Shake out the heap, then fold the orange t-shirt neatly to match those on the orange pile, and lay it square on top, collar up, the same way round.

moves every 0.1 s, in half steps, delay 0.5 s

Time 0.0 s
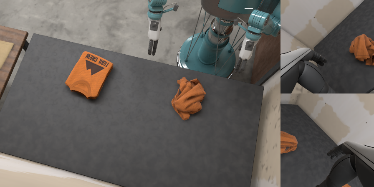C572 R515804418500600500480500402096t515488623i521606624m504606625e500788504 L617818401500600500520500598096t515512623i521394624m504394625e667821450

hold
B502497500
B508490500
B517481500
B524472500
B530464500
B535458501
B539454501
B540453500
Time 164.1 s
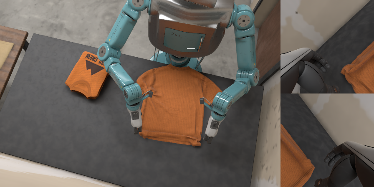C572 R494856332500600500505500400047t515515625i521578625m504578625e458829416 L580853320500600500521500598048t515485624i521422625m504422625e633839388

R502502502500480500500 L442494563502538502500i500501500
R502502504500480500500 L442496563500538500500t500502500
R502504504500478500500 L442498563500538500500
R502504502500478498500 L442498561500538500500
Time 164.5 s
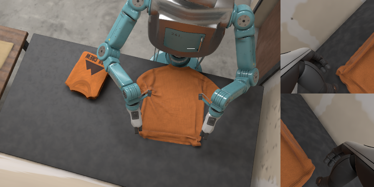C572 R495856332500600500512500401039t515521624i521574625m504576625e457829416 L575852326500600500531500595040t515480624i521425625m504424625e632840388

R502504502500480498500 L442498559502538500500
R502504502500480500500 L444498559502538500500
R502504504500480500500 L444498559500538502500
R502504504500480500500 L444498557500538502500
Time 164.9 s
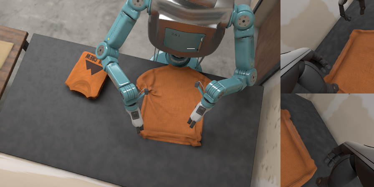C572 R495856333500600500526500404040t515520624i521575625m504574625e456828417 L563851339500600500557500582040t515480624i521426626m504426625e630841389

R502504502500480500500 L443498555500538500500
R502506502500480500500 L443500555500536500500
R502506502500480500500 L440504557502536500500e465494490
R502508502500480500500 L438506558502536498500e469482480
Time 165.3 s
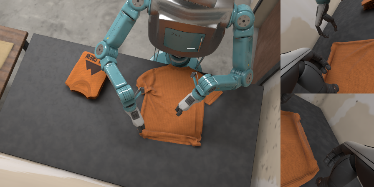C572 R495857333500600500541500409040t515520624i521575625m504574625e455828417 L551851352500600500578500563040t515481624i521426626m504426625e625842389

R504510502500480500500 L436508560500536498500e463480482
R504512502500480500500 L434514562500536498500
R504512504500480500500 L430518564500538498500
R502512502502480500500 L430520562500536500500
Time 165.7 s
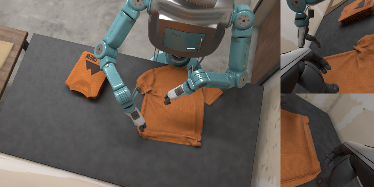C572 R496858334500600500554500416040t515520624i521575625m504574625e454827417 L538850364500600500592500539040t515481624i521426626m504426625e618842388

R502514502502480500500 L434522560500536500500
R504516502500480502500 L438524556500536498500
R502516502500480502500 L441526551500536498500e454476493
R500518502500480500500 L447528547500536500500e463462480
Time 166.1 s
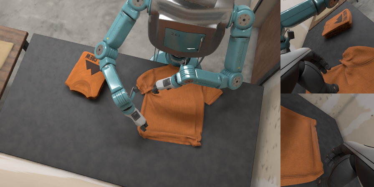C572 R496860334500600500566500425040t515520624i521575625m504574625e455827416 L525853377502600500599498513040t515481624i521426626m504426625e610839385

R502518500500480500500 L456528539500536500500e465458478
R502520500500480500500 L466528530500536498500e467462486
R502520500500482500500 L475528523500534498500e471468490
R500522502502488500500 L481530515500524500500e478476493
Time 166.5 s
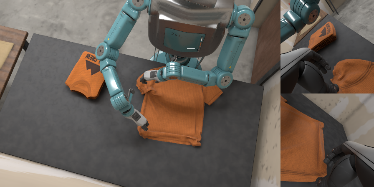C572 R497863335499600500577501436040t515520624i521575625m504574625e456827415 L511857390503600499599497486040t515481624i521426626m504426625e597838387

R500524502 L487532509500514500500e486482493
R500526500 L492532508500508500500e490484495
R500530500 L494534506500506500500e492486496
R500528500 L496534506500504498500e492490498
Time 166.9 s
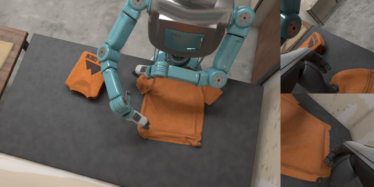C572 R497867335499600500586501448040t515520624i521575625m504574625e458826413 L501863399504600498591495460040t515481624i521426626m504426625e589830384

R500526500 L496532504500504498500e492498502
R500522500 L496526502500504500500
R500518500 L498522502
R500514500 L500516500500502500500
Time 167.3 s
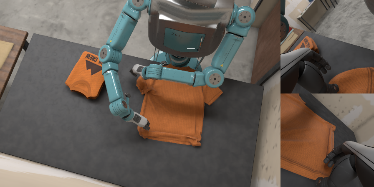C572 R497873335499600501588501453040t515520624i521575625m504574625e461828413 L497871402505600497585494448040t515481624i521426626m504426625e585825382

R500510500 L500512500
R500506500
hold
hold
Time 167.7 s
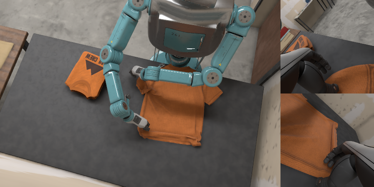C572 R497878335499600501588501453040t515520624i521575625m504574625e462829413 L497877402505600497583494445040t515481624i521426626m504426625e584825383

R502502498t500504500i500496500m500496500 Lt500495500i500506500m500505500
L502500498
R504504498t500504500i500496500m500496500 Li500506500m500505500
R504504498500500502500t500504500i500496500m500496500 L502500498t500496500i500506500m500505500
